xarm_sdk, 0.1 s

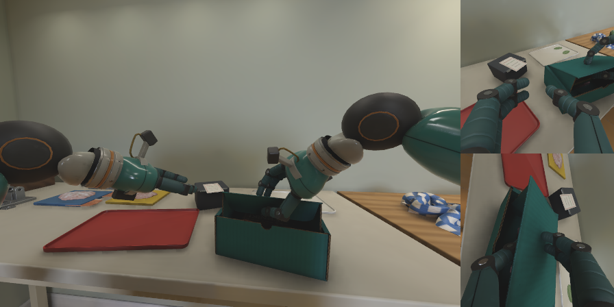R 544 -41 122, 55 51 -67, 78 -1 63, 27, tips 0 -28 146, 12 14 147, -12 18 148. L 536 145 148, 78 -48 -40, -55 -83 -7, 26, tips 0 22 145, 12 -21 147, -12 -21 147. Base. Camera 199 9 256, 99 9 -9, 9 -100 0
right.set_servo_cartesian([543.8, -40.6, 121.5, 136.6, -23.4, 109.9])
right.set_gripper_position(183)
right.move_thumb(0.0, -28.4, 146.0)
right.move_index(11.5, 13.6, 146.6)
right.move_middle(-11.5, 18.0, 147.6)
left.set_servo_cartesian([535.7, 145.1, 147.9, -170.2, -66.3, -42.2])
left.set_gripper_position(174)
left.move_thumb(0.0, 22.3, 145.5)
left.move_index(11.5, -20.7, 146.6)
left.move_middle(-11.5, -20.6, 146.5)
base.move(0.0, 0.0, 0.0)

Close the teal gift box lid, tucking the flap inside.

right.set_servo_cartesian([536.8, -41.1, 119.9, 144.4, -26.1, 106.6])
right.set_gripper_position(212)
right.move_thumb(0.0, -31.4, 146.0)
right.move_index(11.5, 16.6, 146.5)
right.move_middle(-11.5, 20.0, 147.6)
left.set_servo_cartesian([553.5, 138.5, 152.2, -153.7, -58.7, -57.5])
left.set_gripper_position(169)
left.move_thumb(0.0, 21.4, 145.3)
left.move_index(11.5, -20.8, 146.5)
left.move_middle(-11.5, -20.3, 146.7)
base.move(0.0, -0.1, 0.0)
